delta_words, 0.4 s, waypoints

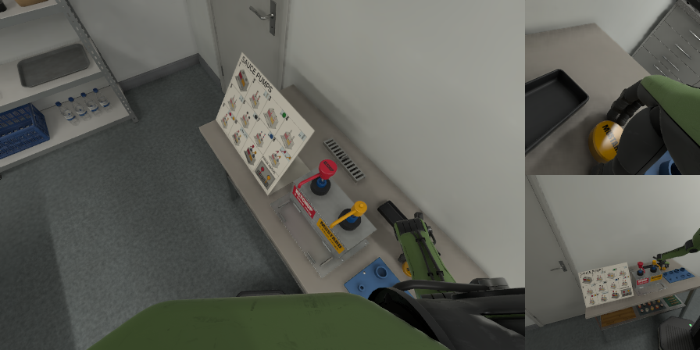R 490 864 148, 0 100 1, 72 0 -70, 61, tips 15 9 124, 24 84 126, 6 85 125, -10 40 66. Base. Camera 879, 0 87 50, 100 0 0

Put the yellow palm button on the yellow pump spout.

R down 1 tipaway 0 close 11t500507500i500495500m500494500r500500501
